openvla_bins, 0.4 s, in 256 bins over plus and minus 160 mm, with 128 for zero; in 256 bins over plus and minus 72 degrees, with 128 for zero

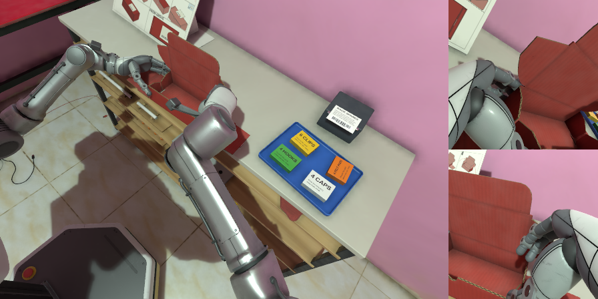R -49 -115 666, -37 6 93, 56 -78 28, 50, tips 13 16 134, 26 82 136, 6 81 136, -11 43 71. L -203 -216 792, 72 69 -4, -61 61 -50, 97, tips 10 4 133, 27 -109 135, 8 -110 135, -10 -112 132. Base. Camera 1372, 9 -53 -84

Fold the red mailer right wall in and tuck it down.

131 116 137 125 130 143 109 128 127 128 128 128 128 128 127 128 128 128 129 125 128 127 127 129 130 201 128 128 128 128 128 128 128 128 128 128 128 128 128 128 128
